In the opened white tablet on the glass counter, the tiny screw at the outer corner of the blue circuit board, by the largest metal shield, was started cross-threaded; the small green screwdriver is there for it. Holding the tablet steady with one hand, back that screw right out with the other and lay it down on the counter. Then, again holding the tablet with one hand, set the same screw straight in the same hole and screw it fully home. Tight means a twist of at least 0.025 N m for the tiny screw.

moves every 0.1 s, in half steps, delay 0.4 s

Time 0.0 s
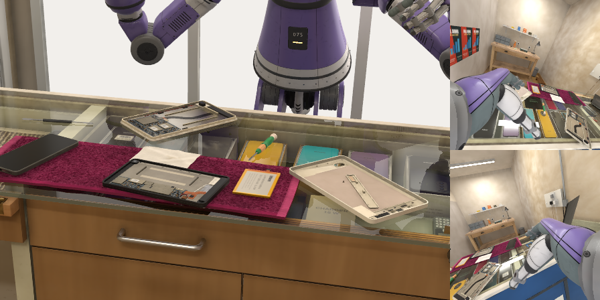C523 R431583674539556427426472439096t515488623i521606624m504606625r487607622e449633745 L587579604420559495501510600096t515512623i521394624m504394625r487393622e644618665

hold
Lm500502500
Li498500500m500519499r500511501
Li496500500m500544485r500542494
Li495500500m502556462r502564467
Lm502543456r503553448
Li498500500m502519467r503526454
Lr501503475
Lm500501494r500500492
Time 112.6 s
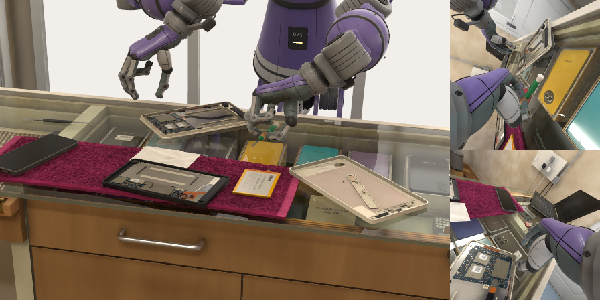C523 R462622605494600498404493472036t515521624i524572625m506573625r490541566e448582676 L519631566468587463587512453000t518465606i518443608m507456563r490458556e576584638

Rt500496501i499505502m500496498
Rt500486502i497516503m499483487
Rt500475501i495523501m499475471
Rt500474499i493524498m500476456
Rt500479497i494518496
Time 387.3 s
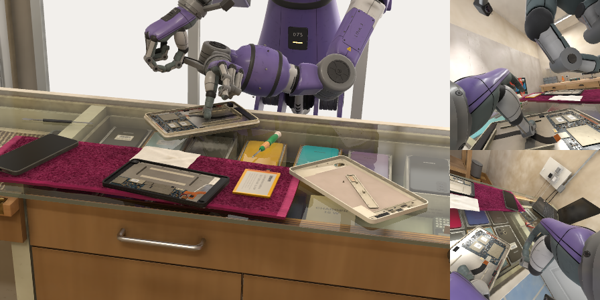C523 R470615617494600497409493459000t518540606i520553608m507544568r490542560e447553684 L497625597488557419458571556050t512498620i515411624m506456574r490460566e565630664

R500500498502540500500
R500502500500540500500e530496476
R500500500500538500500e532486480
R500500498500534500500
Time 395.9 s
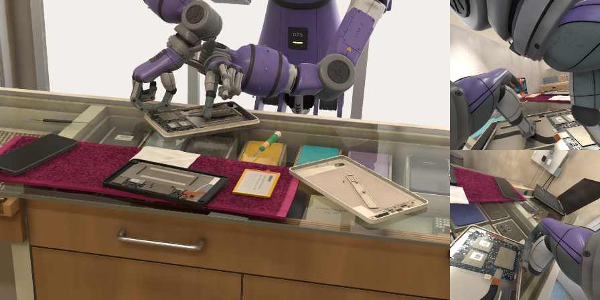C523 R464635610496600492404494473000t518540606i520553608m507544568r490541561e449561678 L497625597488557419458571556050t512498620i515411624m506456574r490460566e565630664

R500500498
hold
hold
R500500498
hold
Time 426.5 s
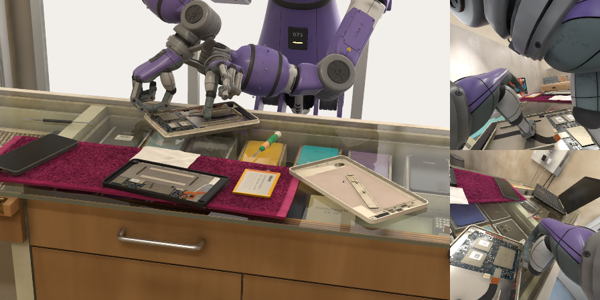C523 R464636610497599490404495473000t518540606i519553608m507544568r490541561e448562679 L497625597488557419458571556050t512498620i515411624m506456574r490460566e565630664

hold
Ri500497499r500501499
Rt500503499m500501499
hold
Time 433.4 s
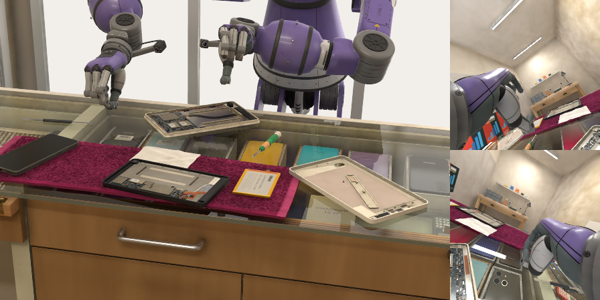C523 R444627587501584446472448419000t517540606i519553608m507544571r490541563e431573701 L501604591488552415506586552033t516487613i515422611m506456574r490460566e583612644

L516518480492524470500t501498499
L516522480494524472500m500500501
L516524480496524472500t501497500
L518526480498524472500t500500499i500501500e548468493
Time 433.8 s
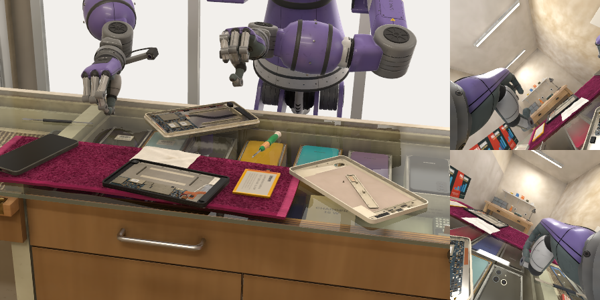C523 R443629586504582443479445419000t517540606i519553608m507544571r490541563e431578702 L504605587486549414532584543023t516479607i516427608m506456574r490460566e594607640

L518526482498526472500t500497499i500504499m500500498r500500499e548464495
L516524484500526472500t500501500i500501500m500500499r500500501e542464497
L516524482502526472500t500497500i500503500m500500499r500500499e536462497
L516522482502526472500t500500501i499498501m500500501r500500501e532458498
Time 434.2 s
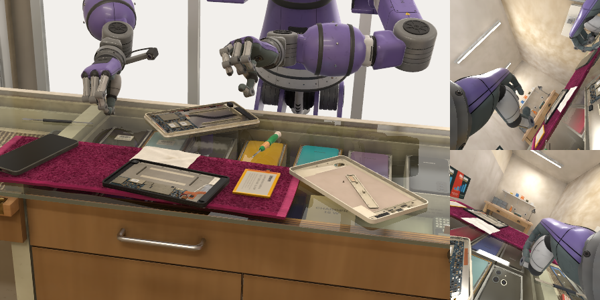C523 R443629586504582443478445419000t517540606i519553608m507544571r490541563e431578702 L507610583482549415556576532019t517477606i517430607m506456575r490460566e604603639

L518522484504528474500e528456498
L516520486506528474500i500498500
L516522486506528474500i500499500
L516518486506528474500
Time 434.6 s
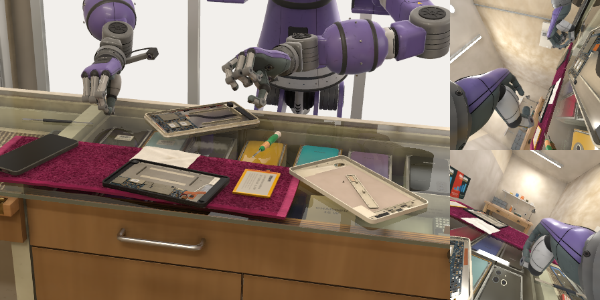C523 R443629586504582443478445419000t517540606i519553608m507544571r490541563e431578702 L511616579477553419575563520016t517476606i517433607m506456573r490460566e613595638

L516518486508526474500
L514516486508526474500
L514518488508526474500
L514518488508528472500
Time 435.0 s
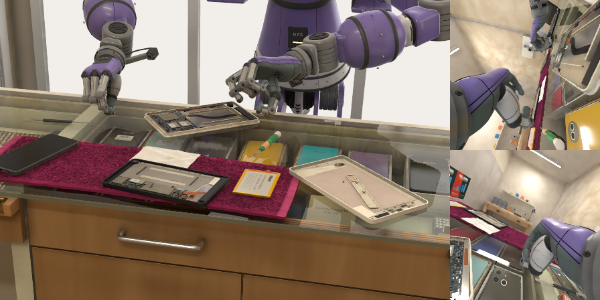C523 R443629586504582443478445419000t517540606i519553608m507544571r490541563e431578702 L514620577472560425588547505017t517476607i517431608m506456574r490460566e617586638

L514518488508526472500
L514516488510526474500
L514516488510526474500
L514516488508528474500
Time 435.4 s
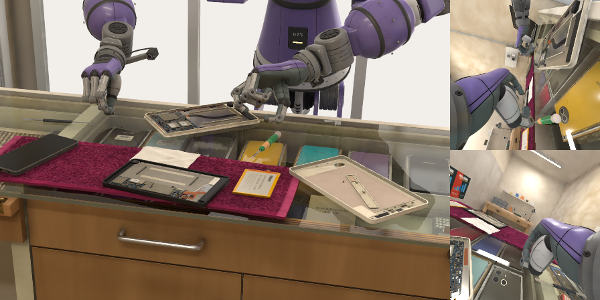C523 R443629586504582443478445419000t517540606i519553608m507544571r490541563e431578702 L517624574470569434595530489018t517476607i517431608m506456574r490460566e614572637

L512518490506526474500
L510514492506522478500e462510497
Re500502500 L508508494504516482500e474516496
L506504498502508490500
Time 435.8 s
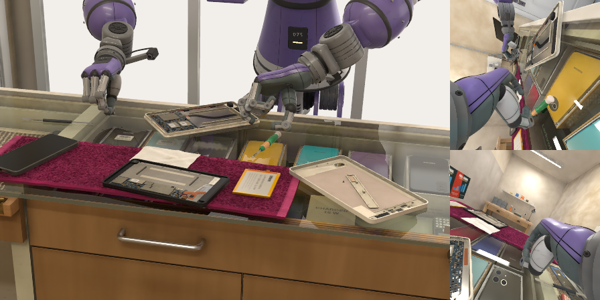C523 R443629586504582443478445419000t517540606i519553608m507544571r490541563e431578702 L520628572472578444595513471018t517476607i517431608m506456574r490460566e604562637

hold
L500506502
hold
hold
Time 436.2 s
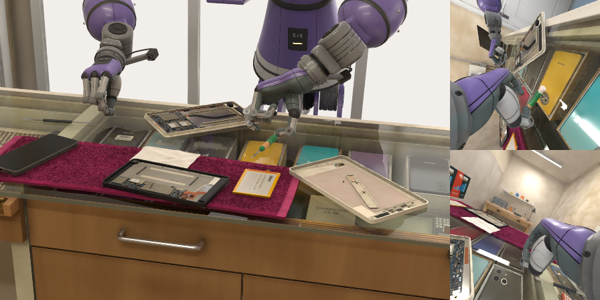C523 R443628586504582443478445419000t517540606i519553608m507544571r490541563e431578702 L522630571476584450591501458018t517476607i517431608m506456574r490460566e596564636

hold
L500512500t500498499i500502499r500500499
L500522500t501495499i501504499m500500497r500500497
L500524500t500499500i500501500m499500500r499500500e504522496
L500518498m500500501r500500501e504522496
L500514500m500500502e504516498
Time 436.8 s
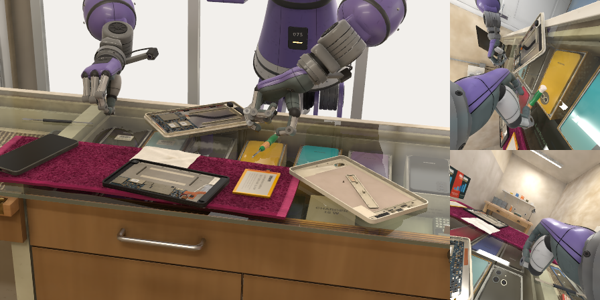C523 R443629586504582443478445419000t517540606i519553608m507544571r490541563e431578702 L522631571477584451591500457018t517476607i517431608m506456574r490460566e596563636

L500508500t500501500e504512498
L500506500e504510498
Le502506498
hold
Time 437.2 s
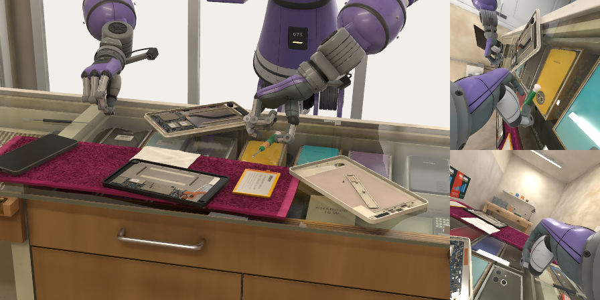C523 R443629586504582443478445419000t517540606i519553608m507544571r490541563e431578702 L522635571477584451590500457014t517474606i517432607m506457574r490460566e596567636

L500500500
hold
hold
hold
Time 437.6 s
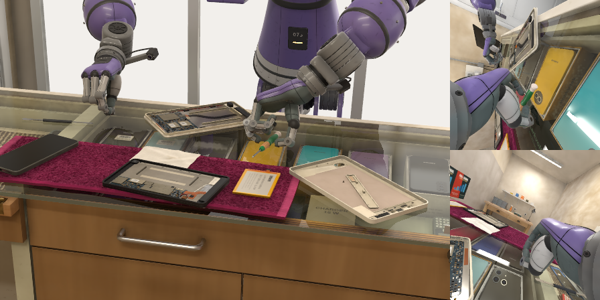C523 R443629586504582443478445419000t517540606i519553608m507544571r490541563e431578702 L522636571477584451590500457016t517475606i517432607m506457574r490460566e597569635

hold
L500502500t500497500i500503500
Lt501495500i501505500
hold
Li501505500
Lt500498500i500505500
hold
Lt500498500i500504501
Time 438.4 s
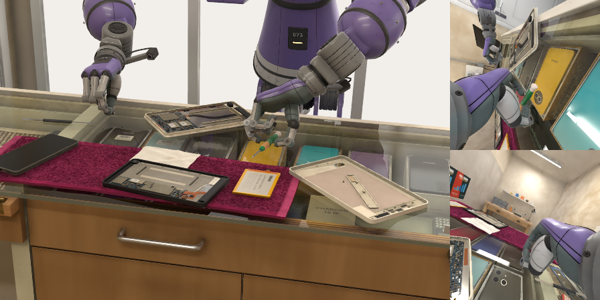C523 R443629586504582443478445419000t517540606i519553608m507544571r490541563e431578702 L522637571477584450591500458012t517473606i517434607m506457574r490460566e597569635

Lt500497500i500504501
Lt500497500i500504500
Lt500496500i500505500
Lt501499499i501502499m500500499r500500499
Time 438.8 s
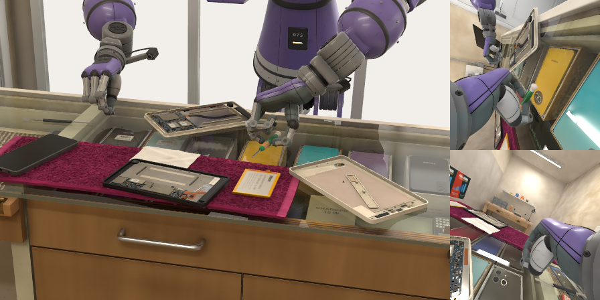C523 R443629586504582443478445419000t517540606i519553608m507544571r490541563e431578702 L522636571477584451591500458006t517469606i518439607m506457574r490460566e597569635

Lt501496497i501505497m500500497r500500497
Lt501493496i501507496
Lm500500497r500500497
Lt501492497i502508497m500500497r500500497
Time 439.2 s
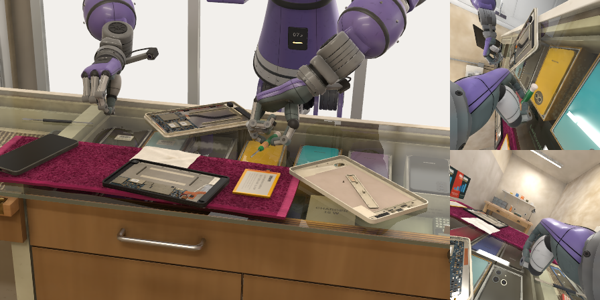C523 R443629586504582443478445419000t517540606i519553608m507544571r490541563e431578702 L522636571476584451591500458002t517467607i518442608m506457574r490460566e597569635

Lm500500497r500500497
Lm500500497r500500497
hold
Lm500500497r500499497
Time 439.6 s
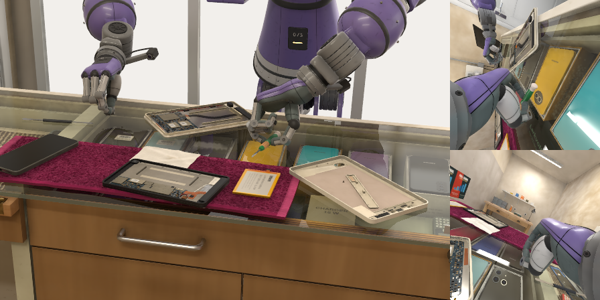C523 R443629586504582443478445419000t517540606i519553608m507544571r490541563e431578702 L522636571477584451591500458002t518466606i518443607m506456571r490460563e597569635

hold
hold
Lm500500497r500499498
hold
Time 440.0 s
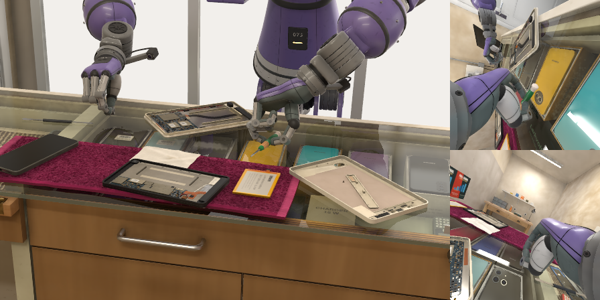C523 R443629586504582443478445419000t517540606i519553608m507544571r490541563e431578702 L522636571476584451591500458001t518466607i520443608m506456567r490459558e597569635

hold
Lm500499499r499499499
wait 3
L502502500
L502498500
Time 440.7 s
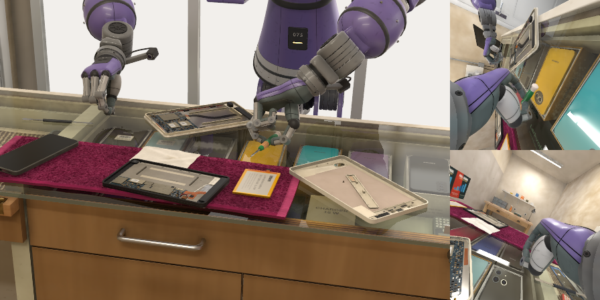C523 R443629586504582443478445419000t517540606i519553608m507544571r490541563e431578702 L522636571476584451591500458002t518466607i520443608m506456563r490458556e597569635

L500494500
L500488500t500494497i500506496
L500482500t500496498i499504498
L500478500t500497498i499503498m500500501r500500501
L500474500
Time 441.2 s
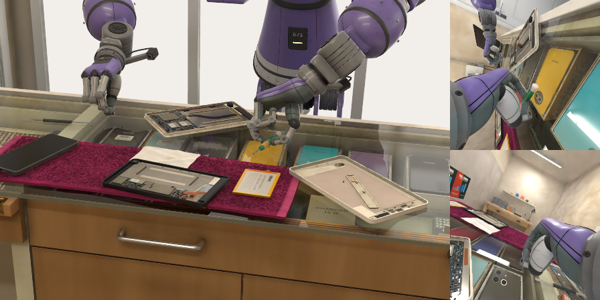C523 R443629586504582443478445419000t517540606i519553608m507544571r490541563e431578702 L522636571477584451591500458002t518466607i520443608m506455563r489457555e597569635

L500474500m500500502r501500502
L500482500
hold
hold
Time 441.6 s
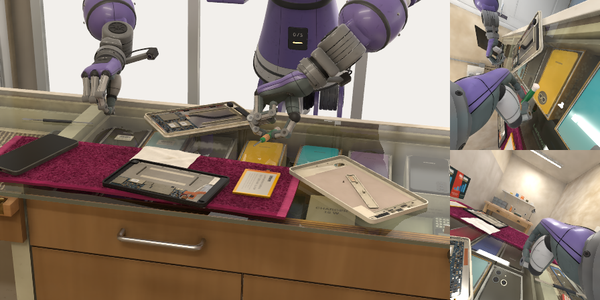C523 R443629586504582443478445419000t517540606i519553608m507544571r490541563e431578702 L522632571477584451591500457002t518466607i518443608m506455563r489457556e597567636

hold
hold
L498490500508496502500
L496480500516492504500
L490468502522486506500
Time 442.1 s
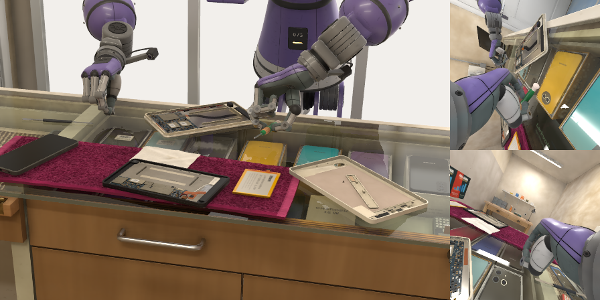C523 R443629586504582443478445419000t517540606i519553608m507544571r490541563e431578702 L522629571477584451591500458002t518466606i518443608m506455565r490457557e597565636

L486464504528484506500e484502500
L478462508532482508500
L476468510532482508500
L472472512530482508500e478506498
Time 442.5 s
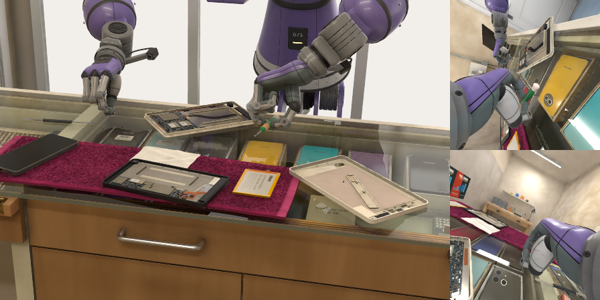C523 R443629586504582443478445419000t517540606i519553608m507544571r490541563e431578702 L522627571477587456592505461002t518466606i518443608m506455565r490457557e596564636

L470474514530482508500e482512498
L470478514532482508500e480514500
L468478514532482508500
L466484516530482508500
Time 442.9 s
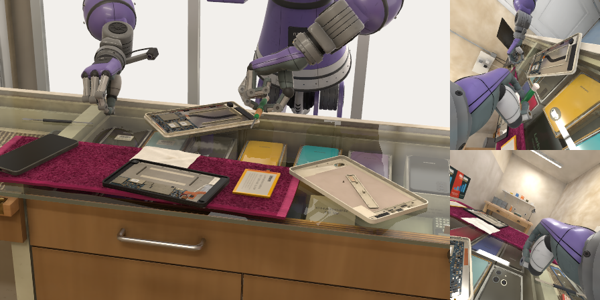C523 R443629586504582443478445419000t517540606i519553608m507544571r490541563e431578702 L517619573477593473596517476002t518466606i518443608m506455565r490457557e592564636

L466482516530482508500
L466484516530482508500
L466486516530482508500
L466488516530482510500
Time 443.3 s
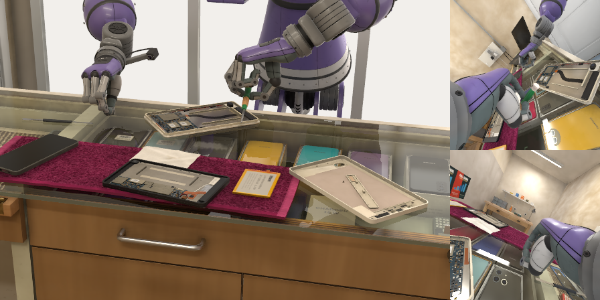C523 R443629586504582443478445419000t517540606i519553608m507544571r490541563e431578702 L510615577474596492596526494002t518466606i518443608m506455565r490457557e588566636

L466490516532480510500
L466490518532480508500
L464490519530482508500
L464492519530482508500
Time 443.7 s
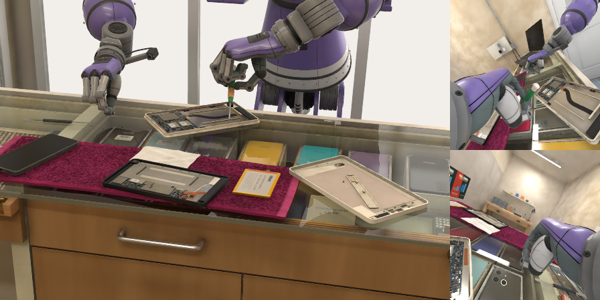C523 R443629586504582443478445419000t517540606i519553608m507544571r490541563e431578702 L503611581469595509595530512002t518466606i518443608m506455565r490457557e583567637

L466494518530482508500
L466494518530482508500
L464496519532482510500
L464498519532482510500
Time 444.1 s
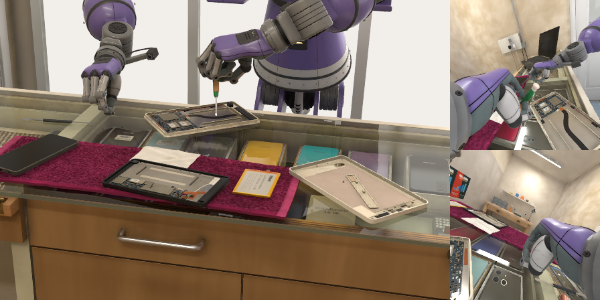C523 R443629586504582443478445419000t517540606i519553608m507544571r490541563e431578702 L495609586461588525589531533002t518466606i518443608m506455565r490457557e581567637

L466498518530482508500
L466498520530482508500
L464500521532480508500
L464502521532480508500
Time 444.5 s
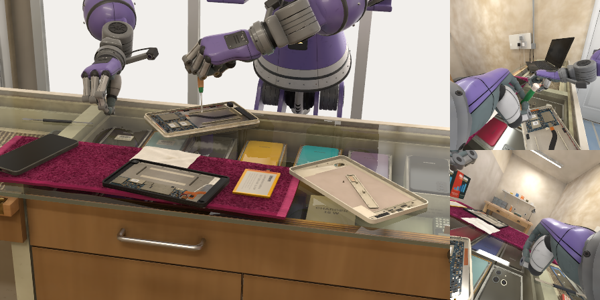C523 R443629586504582443478445419000t517540606i519553608m507544571r490541563e431578702 L488608590451578539582526551002t518466606i518443608m506455565r490457557e579568637

L466502520530482508500
L466504520530482508500
L466506520530482508500
L464510523532482508500t500498499i501504497
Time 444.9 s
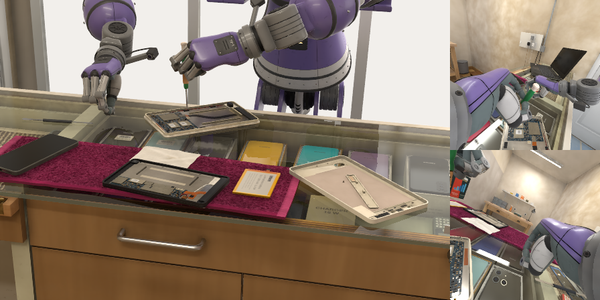C523 R443629586504582443478445419000t517540606i519553608m507544571r490541563e431578702 L480607595441566548573517566002t518466606i518443608m506455565r490457557e578569638

L464510521530482508500
L466516520530482508500
L470522520530482508500
L480526514526484508500
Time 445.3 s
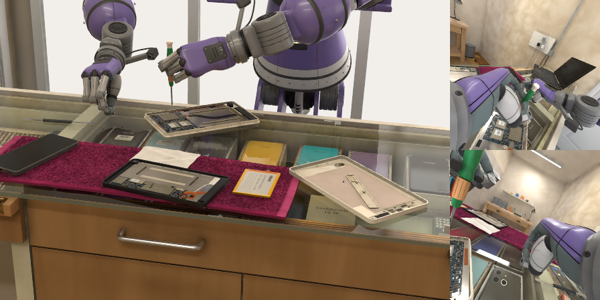C523 R443629586504582443478445419000t517540606i519553608m507544571r490541563e431578702 L472607599431551552563504578002t518466606i518443608m506455565r490457557e577569638

L488522506518488506500e494514500
L496514502510494504500
L498504502504498500500
hold
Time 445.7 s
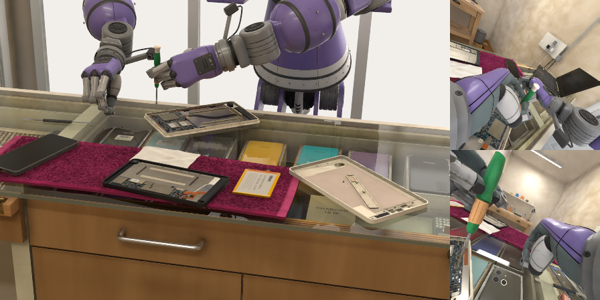C523 R443629586504582443478445419000t517540606i519553608m507544571r490541563e431578702 L465611603423535553553490584002t518466606i519443607m506455565r490457557e576573638

L500498500
hold
hold
hold
